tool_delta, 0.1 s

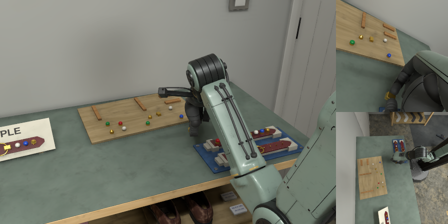R 71 490 786, -1 100 0, 8 0 100, 1, tips 22 41 129, 24 69 131, 8 52 85, -13 50 75. Base. Camera 1393, 0 48 88, 100 1 0

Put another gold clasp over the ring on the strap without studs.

R446496501500499489499t500502499i500498499m500500500r500499500 B500500500
